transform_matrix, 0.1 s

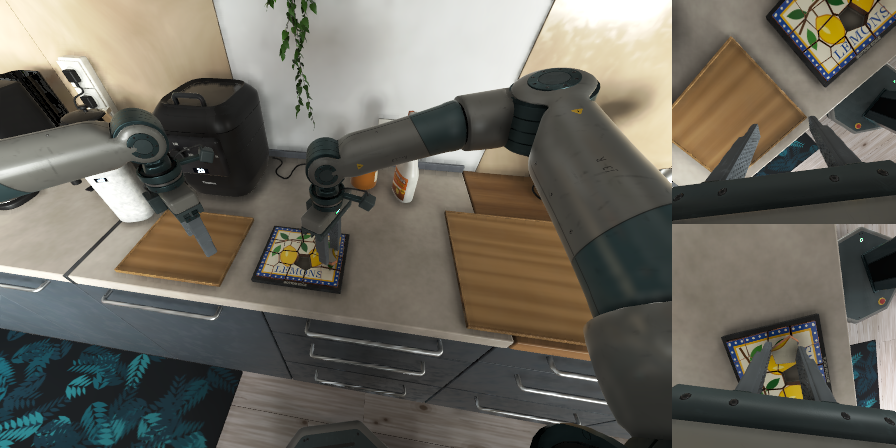R 536 -32 68, -1 -1 -100, -80 60 0, 40. L 561 266 122, 0 0 -100, -76 -65 0, 80. Base. Head -6 46. Camera 137 -7 588, 69 -7 -72, -10 -99 0
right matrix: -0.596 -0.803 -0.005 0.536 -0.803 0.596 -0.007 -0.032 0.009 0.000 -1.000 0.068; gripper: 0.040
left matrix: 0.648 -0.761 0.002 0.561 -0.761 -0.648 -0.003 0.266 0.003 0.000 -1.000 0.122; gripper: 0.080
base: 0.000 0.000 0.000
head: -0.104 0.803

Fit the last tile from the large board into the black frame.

right matrix: -0.619 -0.785 0.003 0.547 -0.785 0.619 -0.001 0.022 -0.001 -0.003 -1.000 0.056; gripper: 0.001
left matrix: 0.648 -0.761 0.001 0.561 -0.761 -0.648 -0.004 0.266 0.003 0.002 -1.000 0.122
head: -0.101 0.803
